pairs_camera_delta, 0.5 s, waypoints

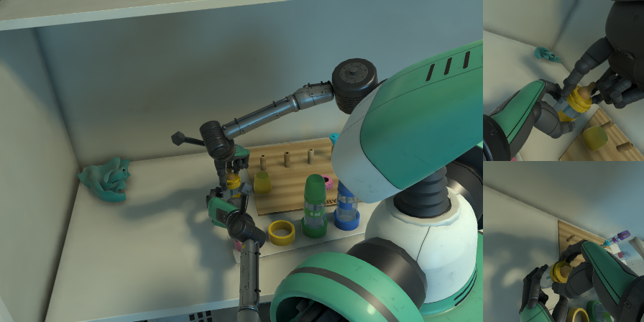R -33 47 1260, 5 81 58, 30 -57 77, 45, tips 16 15 124, 24 74 125, 6 76 125, -9 41 57, -21 41 51. L -29 92 1290, 28 -27 92, 96 10 -26, 44, tips 16 -15 124, 25 -73 125, 7 -75 125, -10 -43 56, -22 -42 51. Base. Camera 883, -6 -82 -57

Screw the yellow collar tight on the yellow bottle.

R: position x=+2 y=-1 z=+2 rotation rx=+1.5 ry=+21.1 rz=+14.3 grip=-15 thumb thumb_x=+1 thumb_y=+18 thumb_z=-3 index index_x=-1 index_y=-9 index_z=-2 middle middle_x=+0 middle_y=-10 middle_z=-3 ring ring_x=-1 ring_y=+3 ring_z=-2 little little_x=+0 little_y=+0 little_z=+0 | L: position x=-1 y=+6 z=+4 rotation rx=-0.5 ry=-0.2 rz=+0.0 grip=-15 thumb thumb_x=-1 thumb_y=-44 thumb_z=-15 index index_x=-4 index_y=+25 index_z=-8 middle middle_x=-2 middle_y=+22 middle_z=-8 ring ring_x=+0 ring_y=+0 ring_z=+0 little little_x=+0 little_y=+0 little_z=+0 | base forward=+0 left=+0 turn_left=+0.0
